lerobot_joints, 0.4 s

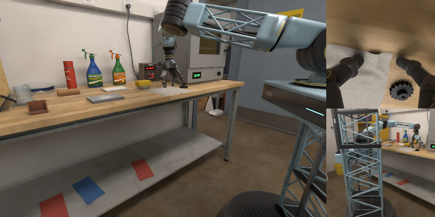R joints 15 73 -75 75 69 79 42, 581 -625 875, -2 -3 -100, -61 -79 4, 61, tips 0 -44 176, 30 124 157, 0 40 178, -30 125 157. Torso joints 437. Camera 494 541 1053, 11 -95 -30, -99 -11 0
{"j1.pos": 14.7, "j2.pos": 73.2, "j3.pos": -75.4, "j4.pos": 75.2, "j5.pos": 68.6, "j6.pos": 78.9, "j7.pos": 41.5, "grip.pos": 40, "thumb_x.pos": 0.0, "thumb_y.pos": -44.0, "thumb_z.pos": 175.7, "index_x.pos": 30.3, "index_y.pos": 124.3, "index_z.pos": 157.4, "middle_x.pos": 0.0, "middle_y.pos": 40.1, "middle_z.pos": 177.9, "ring_x.pos": -30.3, "ring_y.pos": 124.6, "ring_z.pos": 156.8, "t1.pos": 437.4}

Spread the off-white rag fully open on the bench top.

{"j1.pos": 14.2, "j2.pos": 72.8, "j3.pos": -76.0, "j4.pos": 75.1, "j5.pos": 67.4, "j6.pos": 79.2, "j7.pos": 42.1, "grip.pos": 39, "thumb_x.pos": 0.0, "thumb_y.pos": -42.1, "thumb_z.pos": 175.8, "index_x.pos": 30.3, "index_y.pos": 124.6, "index_z.pos": 157.1, "middle_x.pos": 0.0, "middle_y.pos": 38.3, "middle_z.pos": 177.9, "ring_x.pos": -30.3, "ring_y.pos": 125.2, "ring_z.pos": 157.2, "t1.pos": 437.2}
